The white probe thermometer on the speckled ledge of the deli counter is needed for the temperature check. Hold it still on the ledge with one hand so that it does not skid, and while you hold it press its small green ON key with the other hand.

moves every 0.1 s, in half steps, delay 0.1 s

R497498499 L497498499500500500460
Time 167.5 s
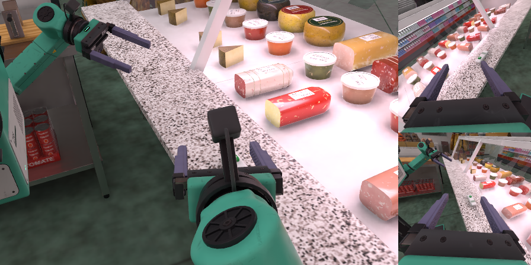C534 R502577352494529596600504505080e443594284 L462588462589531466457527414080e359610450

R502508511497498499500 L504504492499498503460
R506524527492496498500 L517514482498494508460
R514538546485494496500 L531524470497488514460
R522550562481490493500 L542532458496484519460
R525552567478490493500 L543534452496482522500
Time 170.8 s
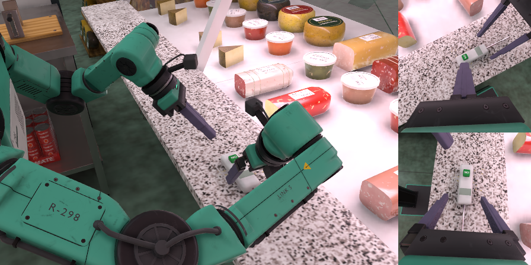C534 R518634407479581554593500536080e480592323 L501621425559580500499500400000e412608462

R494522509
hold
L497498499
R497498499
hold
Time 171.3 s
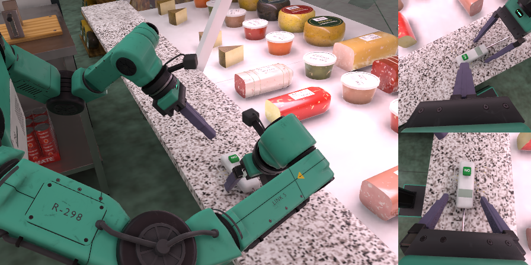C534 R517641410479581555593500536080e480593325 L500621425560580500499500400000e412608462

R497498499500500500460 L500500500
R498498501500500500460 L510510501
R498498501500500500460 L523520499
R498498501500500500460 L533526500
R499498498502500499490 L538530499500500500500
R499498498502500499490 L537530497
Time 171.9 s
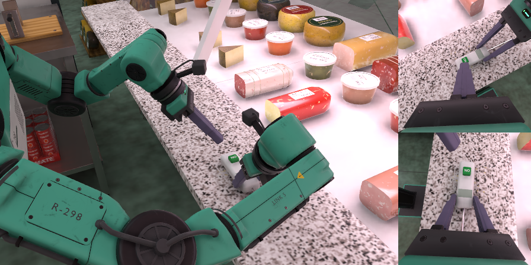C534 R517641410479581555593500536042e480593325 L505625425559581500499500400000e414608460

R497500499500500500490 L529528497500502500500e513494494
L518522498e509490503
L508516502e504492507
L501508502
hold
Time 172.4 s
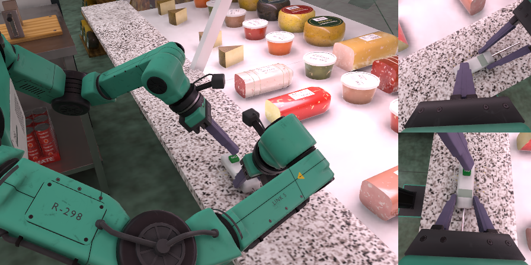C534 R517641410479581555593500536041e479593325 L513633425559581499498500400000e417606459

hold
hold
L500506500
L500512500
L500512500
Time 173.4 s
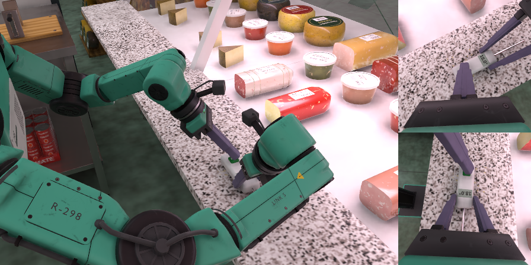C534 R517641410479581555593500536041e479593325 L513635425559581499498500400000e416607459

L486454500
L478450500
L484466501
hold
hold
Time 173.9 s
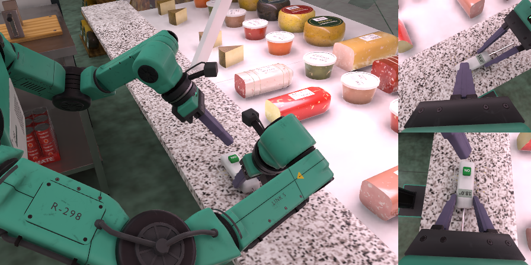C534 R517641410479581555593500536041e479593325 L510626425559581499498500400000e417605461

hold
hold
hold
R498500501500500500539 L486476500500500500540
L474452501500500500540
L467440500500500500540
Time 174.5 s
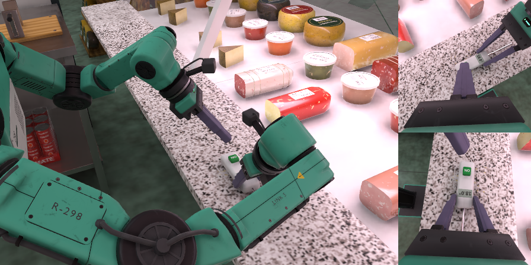C534 R517641410479581555593500536041e480593325 L508622425559581499498500400000e417604461

R499496498 L463434503500498500540
R499476496 L462432501500498500540e514462529
R502454492 L464432500e517448539
R504438481 L468446502e512452533
R507426471 L477462501e508462523
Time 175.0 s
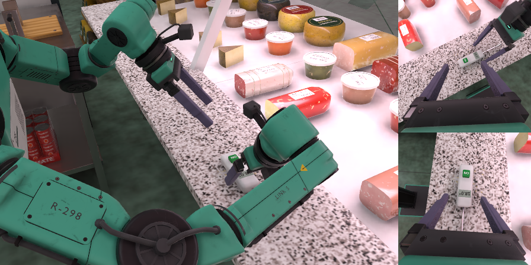C534 R517635409479581555593500536080e480592324 L499605425560580499499500400080e420596468

R511422466 L487478499e505478511
R511428466
R508440473
R504458481 L498500501
R500476493
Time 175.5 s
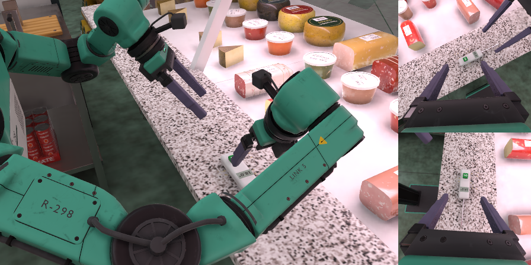C534 R521617400479581555594500535080e482585319 L497601425559581499499500400080e421591471

R499490498
hold
R497500499
hold
hold
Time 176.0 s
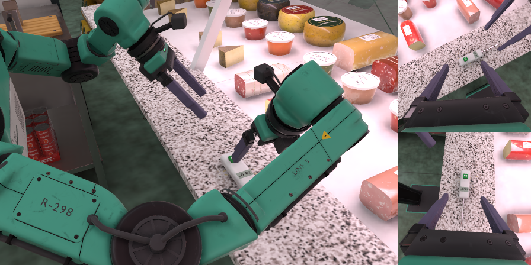C534 R521615400479581555593500536080e483584318 L497601425559581499499500400080e421591471

hold
hold
hold
hold
hold
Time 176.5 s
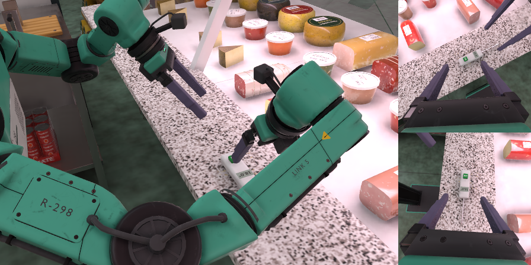C534 R521615400479581555593500536080e483584318 L497601425559581499499500400080e421591471

done
